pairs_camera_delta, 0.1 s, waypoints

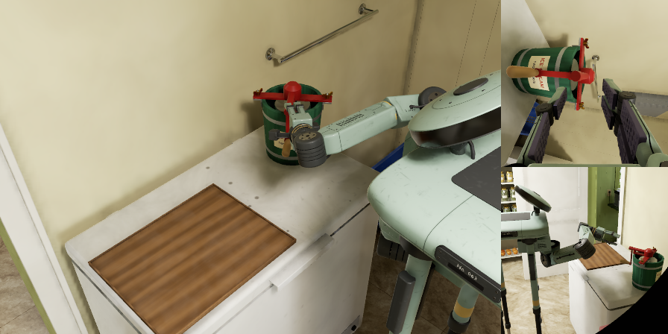R 121 -141 1425, -9 -40 91, -7 -91 -41, 50. Base. Camera 1067, -4 -78 -62

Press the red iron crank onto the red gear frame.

done
